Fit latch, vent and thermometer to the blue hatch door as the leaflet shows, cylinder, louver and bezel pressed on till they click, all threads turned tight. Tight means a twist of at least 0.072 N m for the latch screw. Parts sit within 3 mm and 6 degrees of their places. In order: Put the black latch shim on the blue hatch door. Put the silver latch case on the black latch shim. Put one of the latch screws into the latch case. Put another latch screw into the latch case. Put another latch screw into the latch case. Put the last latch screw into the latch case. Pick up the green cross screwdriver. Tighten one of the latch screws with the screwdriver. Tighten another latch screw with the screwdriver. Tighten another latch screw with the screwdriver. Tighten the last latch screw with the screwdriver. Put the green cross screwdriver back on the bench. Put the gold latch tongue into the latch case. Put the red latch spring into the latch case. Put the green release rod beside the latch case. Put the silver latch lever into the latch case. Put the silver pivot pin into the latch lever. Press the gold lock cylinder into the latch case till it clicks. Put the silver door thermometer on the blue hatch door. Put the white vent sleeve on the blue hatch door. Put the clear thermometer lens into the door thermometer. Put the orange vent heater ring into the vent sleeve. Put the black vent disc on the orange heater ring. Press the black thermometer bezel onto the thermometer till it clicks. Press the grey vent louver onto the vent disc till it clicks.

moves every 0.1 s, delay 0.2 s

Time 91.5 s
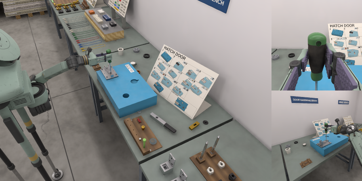C542 R457695558589506545545500411032e324737534

R499505500
R499505500e498501498
R500505500e498501498
R500505499
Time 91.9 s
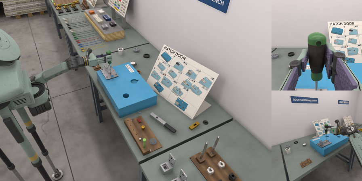C542 R457698558589507544544500410032e323738533

R500505499
R500505500
hold
R500502500
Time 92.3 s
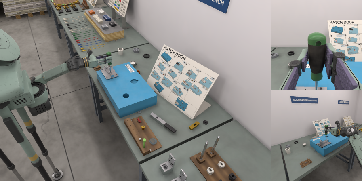C542 R457700557590507544544500410032e323740532

hold
hold
hold
R500508500
R500517500
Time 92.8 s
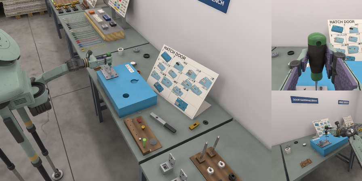C542 R457701557590507544544500410032e323740532

R500522500
R500526500e497519489
R501527500e497519488
R501526500e498519488
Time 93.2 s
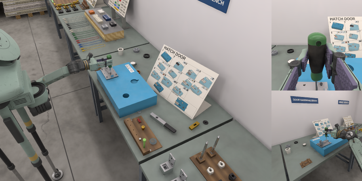C542 R457708557590507544544500410032e322748528

R500522500
R500517500
R500512500
R500508500500500500524
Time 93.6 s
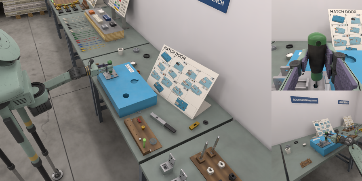C542 R457719557590507544544500410032e321756523

R500504500
hold
hold
hold
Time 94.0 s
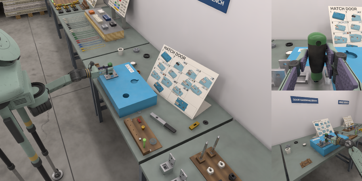C542 R457722557590507544544500410039e321758522

hold
R500500500499500501500
R500500501497500505500
R501500501495500511500
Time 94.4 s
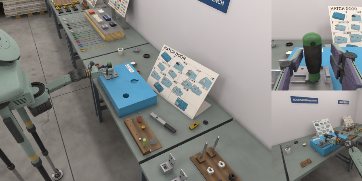C542 R457722557590507544544500410056e321757522

R501499501492500517500e498442529
R501499501489500521500
R502499500488500522500
R502498500488500523500
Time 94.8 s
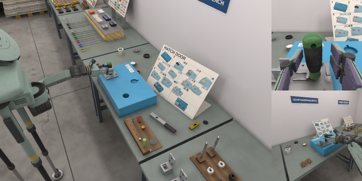C542 R457722558586528542544500410056e321735533

R501498500489500524500
R501498500489500523500
R501498500488500522500
R501497500488500523500
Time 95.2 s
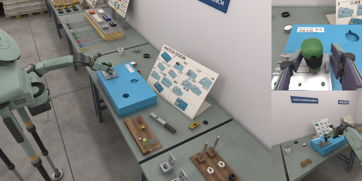C542 R458721558570563535544501410056e331708541

R501498500488500524500
R501498500488499523500
R501497500489499523500
R500497501489500523500
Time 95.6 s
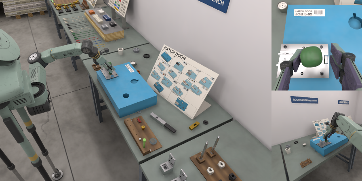C542 R458720558547585523544500410056e343695544

R500498501490500521500
R501498500491500518500
R500498500494500513500
R500498500496499509500
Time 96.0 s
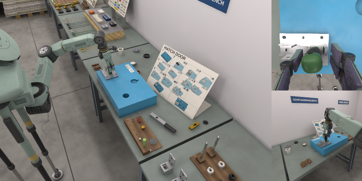C542 R458719558511599505544500410056e367682544

hold
R500500500500500501500
hold
hold
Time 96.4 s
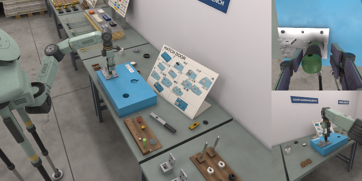C542 R458718558500600500545500411056e372681543

R499504501499500499500
R497507502498500497500
R496508502498500496500
R497507502499500497500
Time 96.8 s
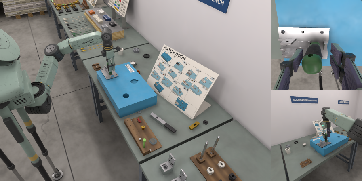C542 R458719558501600499545499410056e371683544

R498505501
hold
hold
R500499500500500499460
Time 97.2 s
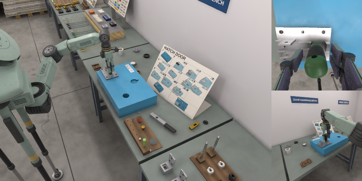C542 R457722559505600498544496410056e368684544

R500500500500500499460
R500500500500500500460
R500500500500500501460
R500500500500500500460
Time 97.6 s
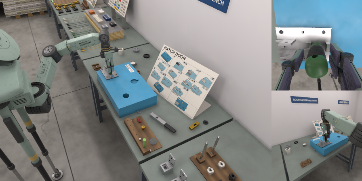C542 R457722559506600498544496410045e368684544

hold
hold
hold
R500499500
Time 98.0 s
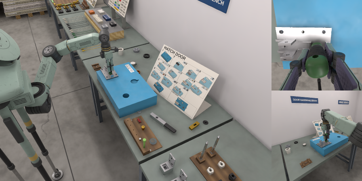C542 R457722559505600498544496410031e368684544

R500494500
R500488500
R500484500
R500481500500500501500
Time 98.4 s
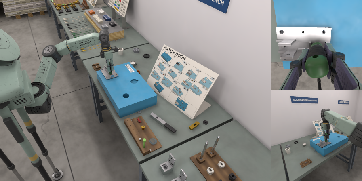C542 R457720559505600498544496410031e368683544

R500476500500500502500
R500472500501500502500
R500472500
R500471500501500502500
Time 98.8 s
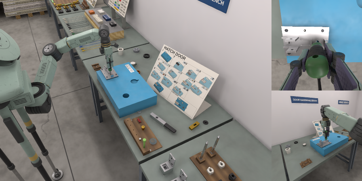C542 R457712559504600497544496411031e370680543

R500473500501500502500
R500476500501500502500
R499481500501500502500
R500487500
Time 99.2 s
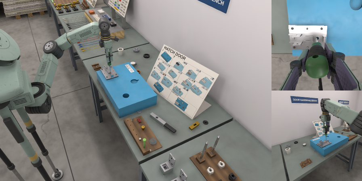C542 R457698559501600499544498410031e375671539

R500494500
hold
R500499500
hold
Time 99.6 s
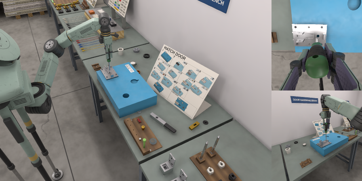C542 R456694559500600500544500410031e377669538

hold
hold
R501499500500495500500
R503497500500488500500
R504497500500479500500
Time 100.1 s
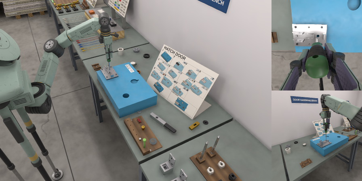C542 R456694559500600500545500411031e377669537

R506499500500469500500
R507500500500458500500
R508500500500451500500
R509499500501448500500
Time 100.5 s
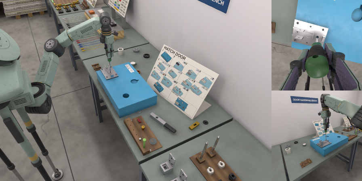C542 R459693559500600500576500435031e379667536

R510499500501446500500
R510500500500446500500
R510500500500446499500e509499497
R508499500500452499500e509504501
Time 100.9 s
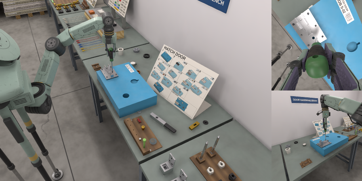C542 R463693559500600500600500509031e383663533

R507500500500457500500
R506500500500467500500
R504500499500476500500
R502502500500485500500
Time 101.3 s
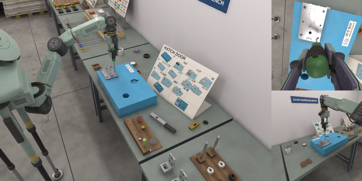C542 R466693559500600500575500566031e386663532

R502504500500492500500
R501503500
hold
hold
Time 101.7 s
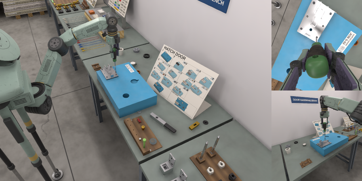C542 R467694559500600500555500584031e387663532

R500501500
R500503500
R500505500
R500507500500504500500
R500505500500524500500
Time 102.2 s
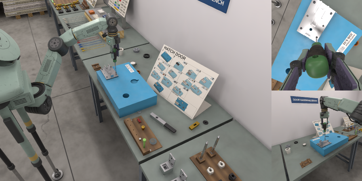C542 R467695559500600500555500583031e386663532

R500502500500547500500
R500502501500557500500
R500503501500560500500
R500502500500560500500
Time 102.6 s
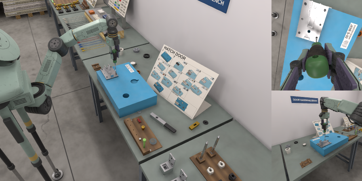C542 R467696559500600501581500559031e386665533

R500502500500559500500
R500502500500559501500
R500502500500559501500
R500502500500560501500
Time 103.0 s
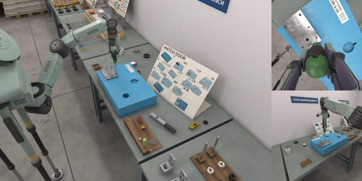C542 R468696559501600501593500463031e387670536

R500502501500559501500
R500502501500559501500
R499502501500558500500
R499502500500558500500
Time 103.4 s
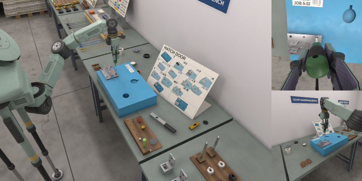C542 R468696559501600500528500404031e388673537

R500502501500560501500
R500502500501559501500
R500502501501559501500
R500502501500559500500e500502501
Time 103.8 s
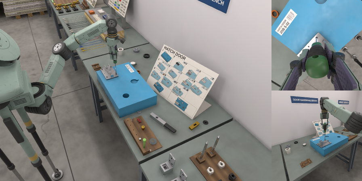C542 R468696559500600500443500418031e389675538

R500502501500559500500
R500502501501558500500e499500500
R500502501501559500500
R500502501501558500500e498499500
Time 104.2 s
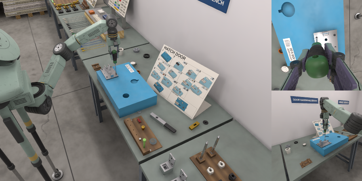C542 R467696559500600500400500494031e389676538

R500501501501554500500
R500497501500535500500
R501492500500508500500e501492496
R501492500501477500500e499487494
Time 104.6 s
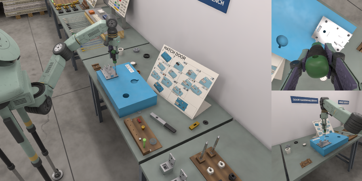C542 R467696559500600500427500569031e389676538

R500496499501453500500e498491496
R499499500500442500500
R500500500500442499500
R500500500500442499500
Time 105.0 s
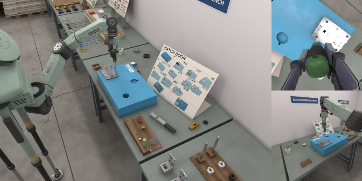C542 R468694559500600500405500531031e389672536

R500499500499443500500
R500499501499442500500
R500500500500440500500
R499500500500441500500
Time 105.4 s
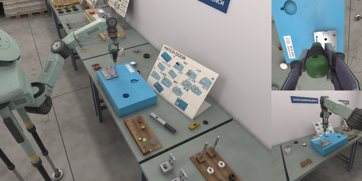C542 R468694559500600500416500446031e388669535

R500499500500441500500
R500499500500440500500
R500500499500440500500
R500500500500441499500
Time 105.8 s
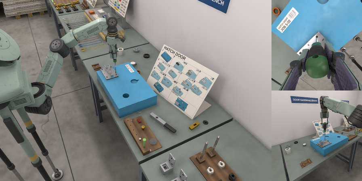C542 R467694559500600500490500401031e387666533

R500500500500443500500e499497499
R500499500500441500500
R500500500500442500500e500500500
R500500500500442500500e500502500
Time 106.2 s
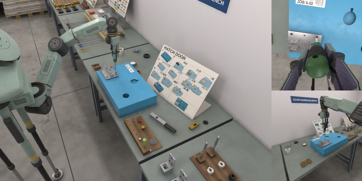C542 R468694559500600500572500430031e386663532

R500500500500441500500
R500499500500441500500e500501500
R500499500500441500500
R500501500499442500500e500502501
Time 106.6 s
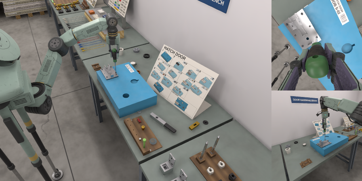C542 R467694559500600500599500513031e387663532

R500499500500445500500e500502501
R500500500500466500500
R500500500500488500500
hold
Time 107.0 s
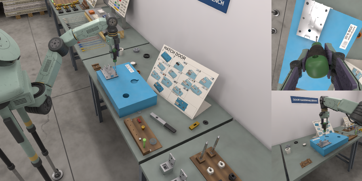C542 R467694559500600500563500577031e387664532

R500499500
R500500500
R500504500
R500508500500504500500
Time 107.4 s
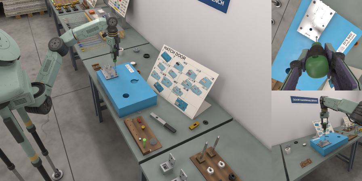C542 R468694559500600500555500584031e387664532

R500506500500525500500
R500502500500547500500
R500501500500557500500
R500501500500558500500
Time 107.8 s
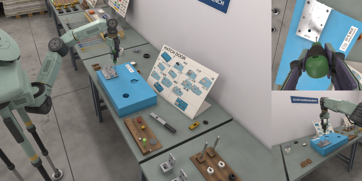C542 R468696559500600500575500566031e386665533

R500501500500558500500
R500501500500559500500
R500501500500559500500
R500501500500558500500
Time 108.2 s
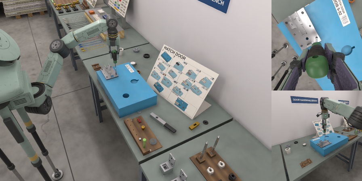C542 R468696559500600500596500472031e387670536

R500501500500559500500
R500501500500559500500
R500501501500559500500
R500501501500558501500
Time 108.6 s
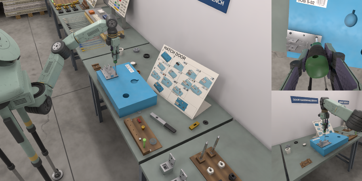C542 R468697559501600500549500413031e387672537

R500501500500558500500
R500501500501558500500
R500501500500559500500
R500501501500560500500
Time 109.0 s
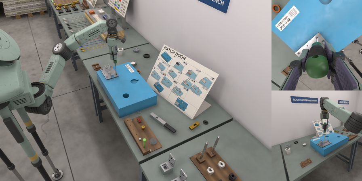C542 R467697559501600500453500412031e389675538

R500501500500560500500e499500500
R500501500501558500500
R500501500501560500500e499499500
R500501501500558500500
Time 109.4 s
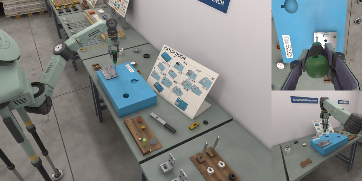C542 R467697559500600500401500483031e389676538

R500501501500559500500e500500500
R501500500501555500500
R501496500501534500500e501496498
R500492500500508500500e500490495
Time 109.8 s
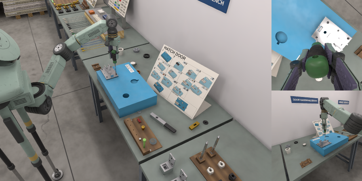C542 R467697559500600500423500563031e389676538

R500492500500477500500
R500496500500453500500
R500500500500443500500
R500500500500441500500
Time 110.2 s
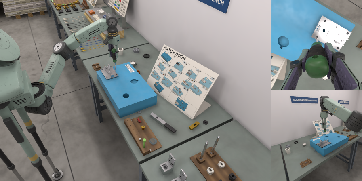C542 R468694559500600500414500552031e390673537

R500499500500442500500
R500499500500441499500
R499500500500442500500
R500499500500441500500
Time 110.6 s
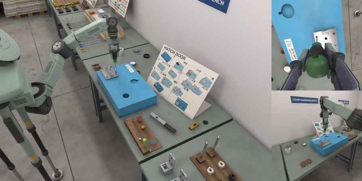C542 R468694559500600500410500455031e388670535

R500500500500442500500
R500500499500442499500
R500499500500441499500
R500499500500441500500
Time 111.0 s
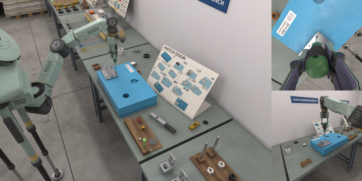C542 R468694559500600500468500405031e388667534

R500500500500443500500
R500500500500441500500e499496498
R500499500499440500500
R500500500499441500500e500501500
